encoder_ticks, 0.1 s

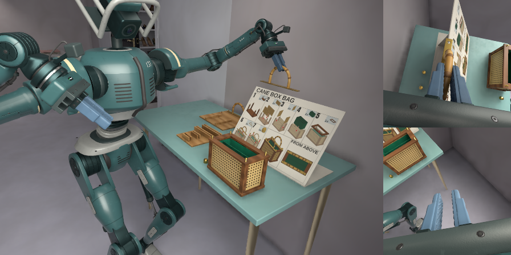R joints 5 79 35 132 -70 82 0, 353 -276 1118, 50 50 -71, 71 -70 1, 17. L joints 68 87 -33 87 -79 87 -18, 452 519 1150, 61 -23 -76, -35 -94 0, 11. Torso joints 355. Base. Camera 809 -547 1321, -57 72 -40, 78 63 2
2103,2943,2446,3551,1247,2982,2045,17,2825,3040,1675,3037,1149,3039,1841,11,355,0,0,2048

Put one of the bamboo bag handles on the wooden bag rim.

2099,2935,2447,3554,1241,2985,2044,17,2845,2974,1669,3093,1092,3037,1935,0,358,0,0,2048
